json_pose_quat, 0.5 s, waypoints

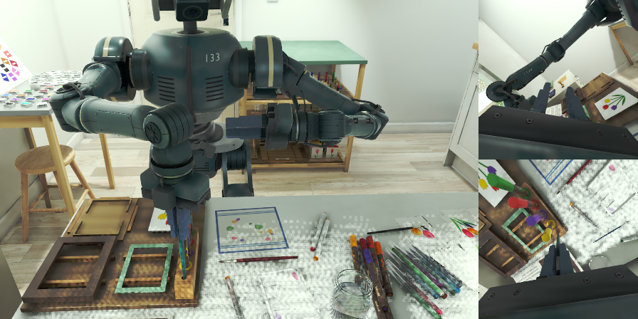R 560 5 171, 0 1 -100, 44 90 0, 7. L 385 105 297, -1 -100 -1, -56 1 -83, 30. Base. Camera 1084 92 601, -88 4 -48, 4 100 0
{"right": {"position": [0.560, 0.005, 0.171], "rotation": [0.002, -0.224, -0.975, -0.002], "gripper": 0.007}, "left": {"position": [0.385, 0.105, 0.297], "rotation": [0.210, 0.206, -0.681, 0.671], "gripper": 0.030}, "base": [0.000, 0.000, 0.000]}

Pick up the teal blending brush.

{"right": {"position": [0.551, -0.012, 0.250], "rotation": [0.054, -0.236, -0.950, -0.197], "gripper": 0.000}, "left": {"position": [0.384, 0.103, 0.297]}}
